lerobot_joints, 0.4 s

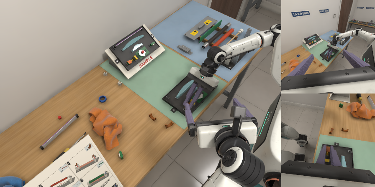R joints 71 61 -82 116 -85 55 -31, 426 -126 55, 10 56 -82, 98 -18 0, 17. L joints 76 53 -17 143 -76 81 43, 307 74 390, 44 -75 -50, -82 -56 13, 128. Torso joints 340. Base. Camera 267 499 963, 34 -49 -80, -84 -54 -2
{"right_j1.pos": 70.8, "right_j2.pos": 61.1, "right_j3.pos": -81.5, "right_j4.pos": 115.7, "right_j5.pos": -84.7, "right_j6.pos": 55.3, "right_j7.pos": -31.1, "right_grip.pos": 13, "left_j1.pos": 76.3, "left_j2.pos": 52.6, "left_j3.pos": -16.7, "left_j4.pos": 143.4, "left_j5.pos": -75.6, "left_j6.pos": 81.4, "left_j7.pos": 42.5, "left_grip.pos": 100, "t1.pos": 340.2, "forward.pos": 0.0, "left.pos": 0.0, "turn_left.pos": 0.0}

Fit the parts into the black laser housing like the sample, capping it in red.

{"right_j1.pos": 70.2, "right_j2.pos": 60.8, "right_j3.pos": -81.8, "right_j4.pos": 115.3, "right_j5.pos": -85.2, "right_j6.pos": 54.8, "right_j7.pos": -31.3, "right_grip.pos": 8, "left_j1.pos": 76.3, "left_j2.pos": 52.6, "left_j3.pos": -16.7, "left_j4.pos": 143.4, "left_j5.pos": -75.6, "left_j6.pos": 81.4, "left_j7.pos": 42.5, "left_grip.pos": 100, "t1.pos": 340.2, "forward.pos": 0.1, "left.pos": 0.0, "turn_left.pos": 0.0}
